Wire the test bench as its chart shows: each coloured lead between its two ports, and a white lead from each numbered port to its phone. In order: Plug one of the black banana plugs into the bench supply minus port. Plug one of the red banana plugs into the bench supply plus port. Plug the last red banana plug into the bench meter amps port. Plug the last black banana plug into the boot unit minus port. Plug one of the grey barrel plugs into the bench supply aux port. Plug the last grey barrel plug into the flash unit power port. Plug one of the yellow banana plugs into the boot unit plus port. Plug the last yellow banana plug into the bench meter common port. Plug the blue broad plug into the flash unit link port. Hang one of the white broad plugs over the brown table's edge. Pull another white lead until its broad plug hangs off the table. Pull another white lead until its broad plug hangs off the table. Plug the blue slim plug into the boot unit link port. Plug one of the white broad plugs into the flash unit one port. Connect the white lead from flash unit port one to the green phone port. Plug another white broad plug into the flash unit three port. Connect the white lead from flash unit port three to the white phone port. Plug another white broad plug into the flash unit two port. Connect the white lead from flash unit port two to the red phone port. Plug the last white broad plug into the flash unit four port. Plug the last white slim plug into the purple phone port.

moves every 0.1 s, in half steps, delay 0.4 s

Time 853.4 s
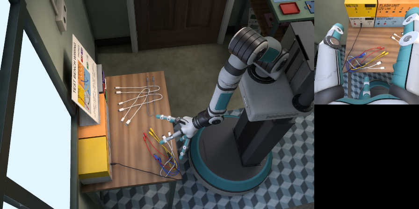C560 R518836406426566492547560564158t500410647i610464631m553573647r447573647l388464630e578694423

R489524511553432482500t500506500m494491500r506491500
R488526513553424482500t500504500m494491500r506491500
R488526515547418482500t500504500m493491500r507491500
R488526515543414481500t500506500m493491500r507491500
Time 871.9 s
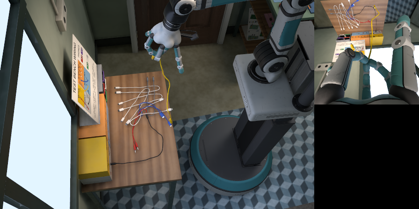C560 R503720435470595493426472438000t500494634i600468640m505507634r494507634l400468640e621670462

hold
hold
hold
hold
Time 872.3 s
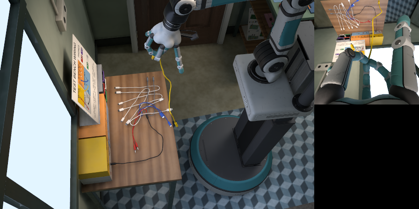C560 R503720435470595493426472438000t500494634i600468640m505507634r494507634l400468640e621670462

hold
hold
hold
hold
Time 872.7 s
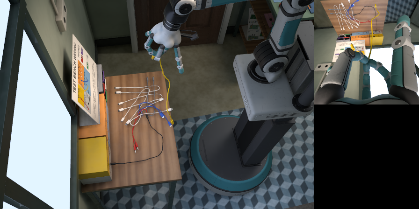C560 R503720435470595493426472438000t500494634i600468640m505507634r494507634l400468640e621670462

hold
hold
hold
hold
